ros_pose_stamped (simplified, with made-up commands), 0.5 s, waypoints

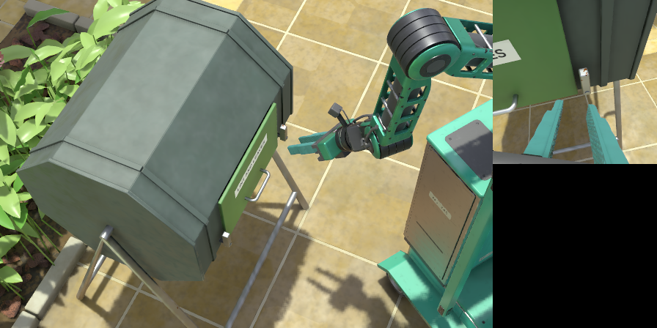R 565 428 188, 63 39 -68, 30 -92 -25, 36. Camera -316 1002 1822, 47 -22 -85, -51 -86 -6
pose: {position: {x: 0.5649, y: 0.4280, z: 0.1883}, orientation: {x: -0.911, y: -0.095, z: -0.362, w: 0.175}}
gripper: {position: 0.0361}

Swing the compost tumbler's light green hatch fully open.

pose: {position: {x: 0.5349, y: 0.4652, z: 0.1950}, orientation: {x: -0.926, y: 0.090, z: -0.300, w: 0.212}}
gripper: {position: 0.0291}
